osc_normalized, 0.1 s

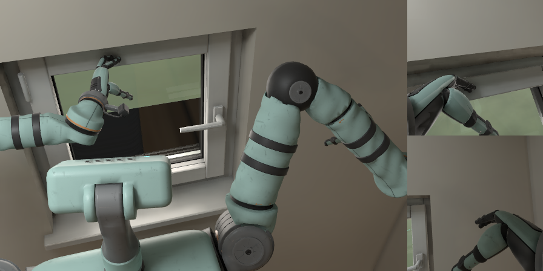R 229 -519 1454, 75 47 -47, 66 -64 40, 81, tips 13 -10 103, 18 89 104, 3 90 105. L 484 -71 1482, 58 -64 -51, -75 -16 -65, 81, tips 13 10 103, 18 -86 105, 4 -89 106. Camera -473 -14 2192, 70 -19 -69, -26 -97 1

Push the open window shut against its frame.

[-0.002, 0.000, 0.000, 0.000, 0.000, 0.000, -1.00, 0.000, 0.000, 0.000, 0.000, 0.000, 0.000, 0.000, 0.000, 0.000, 0.009, 0.005, -0.001, 0.001, -0.009, 0.004, -1.00, 0.000, 0.000, 0.000, 0.000, 0.000, 0.000, 0.000, 0.000, 0.000]
